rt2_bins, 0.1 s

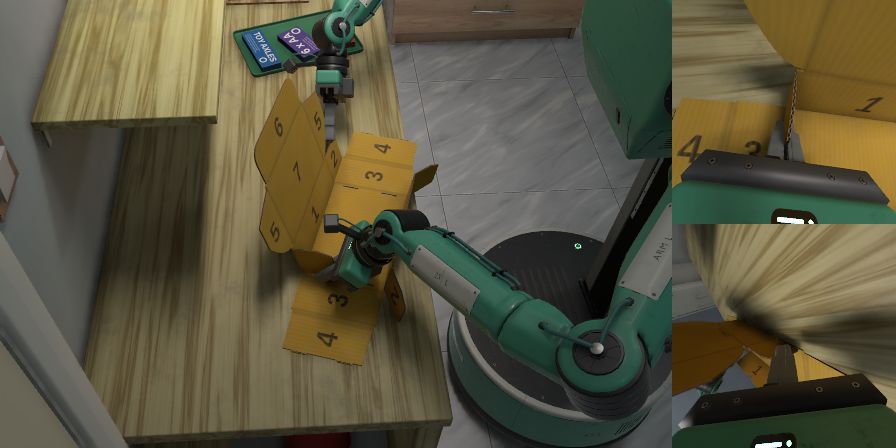R 608 -125 50, 9 76 -64, -20 -62 -76, 0. L 643 192 18, 57 -22 -79, -36 -93 0, 3. Base. Camera 686 908 1048, -6 -63 -78, -100 8 0

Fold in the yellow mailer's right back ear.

0 133 144 130 135 135 140 255 128 128 128 128 128 128 255 128 128 128
